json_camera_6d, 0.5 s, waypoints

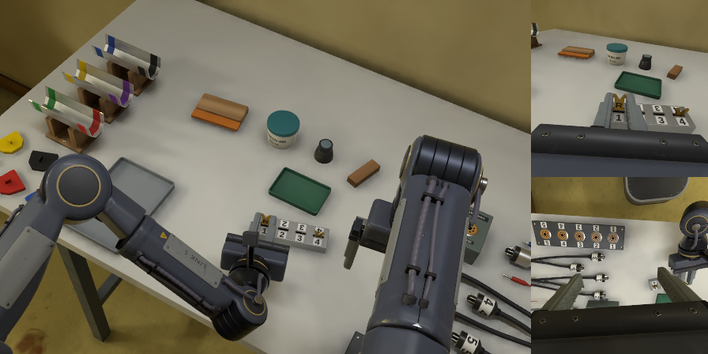R 173 132 823, -6 61 79, -94 -31 17, 110. L -1 83 1120, 18 -58 79, 98 21 -7, 18. Camera 989, 6 -61 -79
{"right": {"position": [0.173, 0.132, 0.823], "rotation": [-0.346, 0.726, -0.594, -0.936, -0.311, 0.166], "gripper": 0.110}, "left": {"position": [-0.001, 0.083, 1.120], "rotation": [0.124, -0.787, -0.604, 0.976, 0.205, -0.067], "gripper": 0.018}}

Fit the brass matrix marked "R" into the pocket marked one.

{"right": {"position": [0.173, 0.132, 0.823], "rotation": [-0.346, 0.727, -0.593, -0.936, -0.310, 0.167], "gripper": 0.110}, "left": {"position": [-0.001, 0.088, 1.127], "rotation": [0.137, -0.789, -0.598, 0.976, 0.212, -0.057], "gripper": 0.013}}
